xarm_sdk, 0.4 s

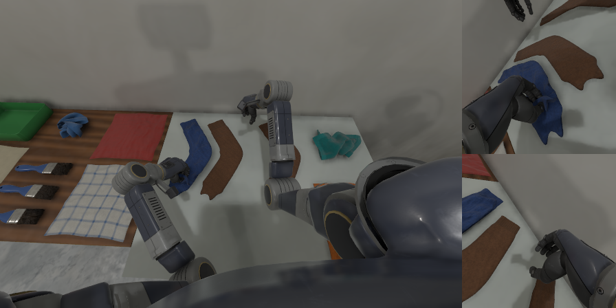R 583 -247 902, 2 0 -100, 99 13 2, 36, tips 15 21 124, 21 72 125, 4 72 125, -13 73 122, -27 75 109. L 428 77 817, 1 -1 -100, -69 72 -2, 1, tips 16 -46 120, 21 -61 125, 4 -61 124, -13 -60 122, -28 -62 109. Base. Head -17 57. Camera 100 -21 1432, 52 -16 -84, -29 -96 0
right.set_servo_cartesian([583.4, -247.3, 902.2, 178.9, -0.1, 97.7])
right.set_gripper_position(316)
right.move_thumb(14.7, 21.4, 124.3)
right.move_index(21.3, 71.9, 124.9)
right.move_middle(4.0, 72.2, 124.9)
right.move_ring(-12.6, 73.3, 121.9)
right.move_little(-27.4, 74.7, 109.3)
left.set_servo_cartesian([428.2, 77.0, 816.8, -179.0, 0.1, -136.4])
left.set_gripper_position(5)
left.move_thumb(16.5, -45.6, 119.7)
left.move_index(21.0, -61.2, 124.5)
left.move_middle(3.7, -61.0, 124.0)
left.move_ring(-12.7, -60.1, 121.7)
left.move_little(-27.7, -62.0, 109.4)
base.move(0.0, 0.0, 0.0)
head.move(-17.1, 56.9)

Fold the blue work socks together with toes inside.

right.set_servo_cartesian([583.6, -247.4, 902.0, 178.9, -0.1, 97.7])
right.set_gripper_position(318)
right.move_thumb(14.7, 21.1, 124.4)
right.move_index(21.3, 72.1, 124.9)
right.move_ring(-12.6, 73.2, 121.9)
right.move_little(-27.3, 74.5, 109.3)
left.set_servo_cartesian([431.8, 73.7, 815.6, -179.1, 0.1, -136.3])
left.set_gripper_position(0)
left.move_thumb(18.4, -65.1, 110.5)
left.move_index(20.2, -44.6, 118.7)
left.move_middle(4.7, -53.3, 122.0)
left.move_ring(-12.7, -56.5, 121.7)
left.move_little(-27.7, -59.0, 109.4)
base.move(-0.1, 0.0, 0.0)
